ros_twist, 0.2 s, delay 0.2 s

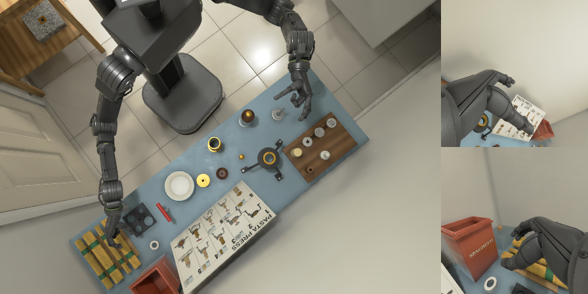R 424 -658 182, 78 -17 -61, -2 -97 24, 47, tips 13 9 105, 20 70 106, 5 69 105, -8 33 56, -18 33 50. L 559 52 435, 5 -100 -6, -99 -6 13, 81, tips 13 11 103, 20 -89 104, 5 -89 105, -8 -34 56, -18 -33 50. Base. Camera 525 -231 1255, -5 7 -100, 75 66 0

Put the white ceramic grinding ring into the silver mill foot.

right_twist: {linear: {x: 0.033, y: -0.041, z: -0.109}, angular: {x: 0.27, y: 0.49, z: 0.48}}
right_gripper: {position: 0.047}
right_thumb: {thumb_x: 0.000, thumb_y: 0.000, thumb_z: 0.000}
right_index: {index_x: 0.000, index_y: 0.000, index_z: 0.000}
right_middle: {middle_x: 0.000, middle_y: 0.000, middle_z: 0.000}
right_ring: {ring_x: 0.000, ring_y: 0.000, ring_z: 0.000}
right_little: {little_x: 0.000, little_y: 0.000, little_z: 0.000}
left_twist: {linear: {x: 0.000, y: 0.000, z: 0.000}, angular: {x: 0.00, y: 0.00, z: 0.00}}
left_gripper: {position: 0.081}
left_thumb: {thumb_x: 0.000, thumb_y: 0.000, thumb_z: 0.000}
left_index: {index_x: 0.000, index_y: 0.000, index_z: 0.000}
left_middle: {middle_x: 0.000, middle_y: 0.000, middle_z: 0.000}
left_ring: {ring_x: 0.000, ring_y: 0.000, ring_z: 0.000}
left_little: {little_x: 0.000, little_y: 0.000, little_z: 0.000}
cmd_vel: {linear: {x: 0.000, y: 0.000}, angular: {z: 0.00}}
